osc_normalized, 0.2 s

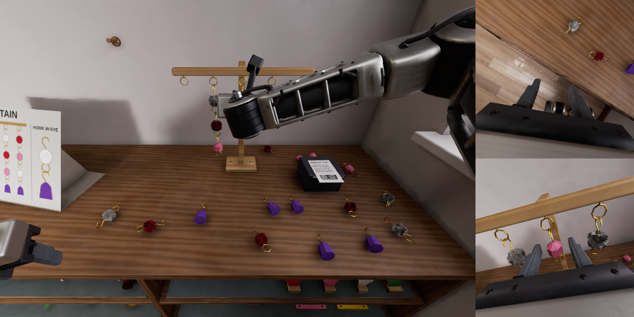R 594 -209 1085, 93 -33 -18, -34 -94 -1, 52. L 376 240 931, 34 0 -94, 0 -100 0, 56. Base. Head -19 35. Camera 123 -29 1248, 77 -27 -58, -33 -94 0

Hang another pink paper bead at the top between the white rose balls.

[0.000, 0.000, 0.000, 0.000, 0.000, 0.000, -0.12, 0.000, 0.000, 0.000, 0.000, 0.000, 0.000, -0.01, 0.000, 0.000, 0.000, 0.000, 0.000]
